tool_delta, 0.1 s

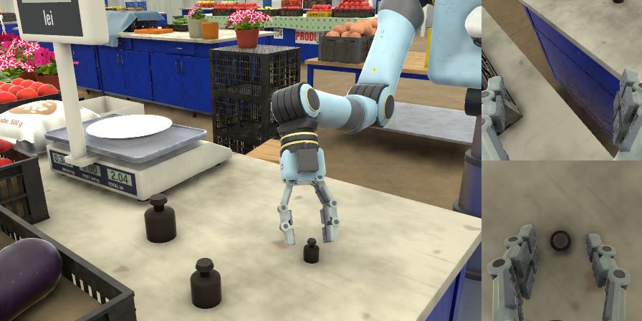R 103 376 641, 6 83 -55, -99 -1 -11, 52. L 424 202 448, -85 47 -25, -17 20 96, 104. Camera 1262, -1 35 94, 100 3 0

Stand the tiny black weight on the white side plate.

R500500513500500500500 L500500500
